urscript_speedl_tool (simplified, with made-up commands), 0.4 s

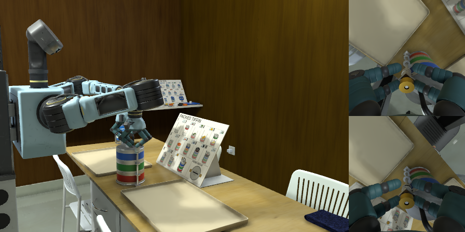R -161 347 1312, 0 100 1, -96 0 29, 16, tips 19 -16 109, 19 16 109, -19 18 111, -19 -19 111. L -229 347 1481, 0 100 0, 95 0 -30, 16, tips 19 16 109, 19 -16 109, -19 -19 111, -19 19 111. Base. Camera 524, 0 16 99, 100 -1 0

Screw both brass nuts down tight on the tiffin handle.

right: speedl(in_tool([-0.003, -0.009, -0.002, 0.01, 0.01, -0.40]), a=5)
right: rq_move(185)
right: set_thumb([0.000, -0.017, 0.000])
right: set_index([0.000, 0.019, 0.000])
right: set_middle([0.000, 0.023, -0.001])
right: set_ring([0.000, -0.023, -0.001])
left: speedl(in_tool([-0.001, -0.009, 0.000, 0.00, -0.01, -0.41]), a=5)
left: rq_move(186)
left: set_thumb([0.000, 0.017, -0.001])
left: set_index([0.000, -0.016, -0.001])
left: set_middle([0.000, -0.018, -0.002])
left: set_ring([0.000, 0.017, -0.005])
set_base([0.000, 0.000, 0.000])
